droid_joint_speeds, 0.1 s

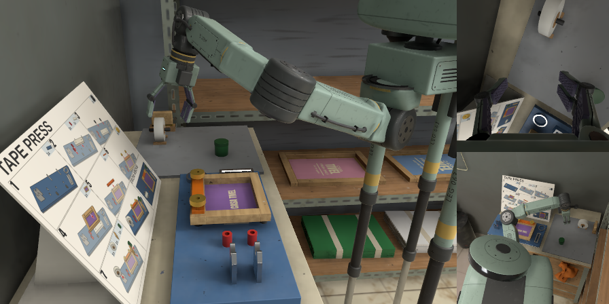R joints -20 110 74 97 83 95 1, 699 -283 990, 29 -9 -95, -95 -16 -27, 92. Torso joints 584. Base. Camera 864 661 1311, -31 -86 -42, -94 34 0

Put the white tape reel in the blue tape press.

[0.23, 0.09, 0.12, -0.15, 0.04, -0.04, -0.76, 0.24, 0.000, 0.000, 0.000, 0.00]
